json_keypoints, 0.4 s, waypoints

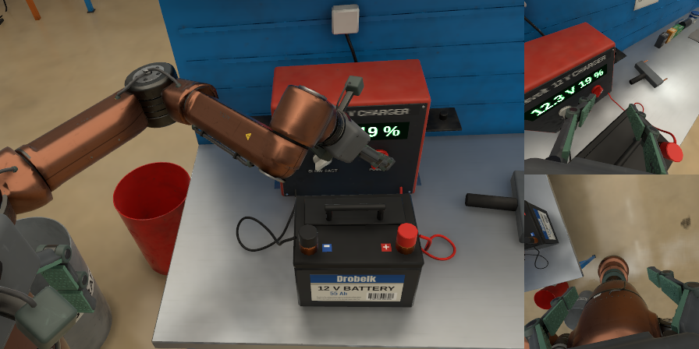R 388 -77 1387, 0 0 -100, 0 -100 0, 138. L 714 476 1139, 46 49 -74, 60 -78 -14, 71. Camera 621 -217 1785, -13 69 -71, 99 7 -11
{"right": {"points": [388.1, -76.9, 1506.6, 388.0, 2.4, 1386.8, 388.0, -155.6, 1386.5]}, "left": {"points": [659.1, 417.1, 1227.7, 741.9, 440.0, 1132.3, 686.9, 511.6, 1145.4]}}

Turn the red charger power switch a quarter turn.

{"right": {"points": [388.5, -75.8, 1506.3, 388.4, 3.5, 1386.5, 388.4, -154.5, 1386.1]}, "left": {"points": [656.9, 413.2, 1234.4, 747.7, 424.2, 1136.1, 675.8, 518.9, 1153.9]}}
